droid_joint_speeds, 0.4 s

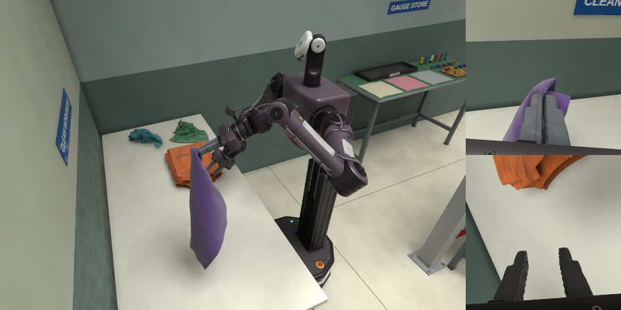R joints 26 30 -56 115 -6 -94 -7, 499 -94 988, 60 -23 -76, -72 27 -65, 33. L joints 89 65 -50 115 -72 -24 -60, 595 252 1374, 90 -15 -42, -17 -99 0, 3. Torso joints 827. Base. Camera 734 1011 1921, -24 -76 -60, -95 32 -3

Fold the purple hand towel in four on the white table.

[0.00, -0.01, 0.01, -0.02, 0.00, 0.01, -0.01, 0.70, 0.00, -0.01, -0.01, -0.02, 0.01, -0.01, -0.02, 0.98, 0.000, -0.073, 0.046, 0.182]
